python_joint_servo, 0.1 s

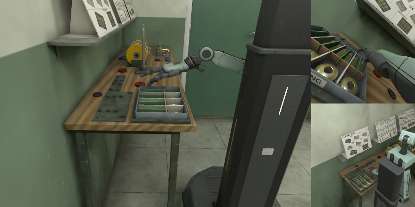R joints -79 -20 127 12 -51 -14, 107 425 26, 0 34 -94, 0 94 34, 15, tips 69 124 89, 25 135 145, 6 183 122, -23 173 117. Torso joints 672. Base. Camera -880 478 407, 90 -1 -43, 0 -100 2
arm.servo_j([-1.373, -0.343, 2.211, 0.210, -0.895, -0.243])
arm.gripper.move(0.015)
arm.move_thumb(0.069, 0.124, 0.089)
arm.move_index(0.025, 0.135, 0.145)
arm.move_middle(0.006, 0.183, 0.122)
arm.move_ring(-0.023, 0.173, 0.117)
torso.move(0.672)
base.move(0.000, 0.000, 0.000)

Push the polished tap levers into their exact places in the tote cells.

arm.servo_j([-1.367, -0.348, 2.170, 0.225, -0.852, -0.264])
arm.move_thumb(0.069, 0.125, 0.088)
arm.move_index(0.026, 0.134, 0.146)
base.move(0.000, 0.000, 0.001)
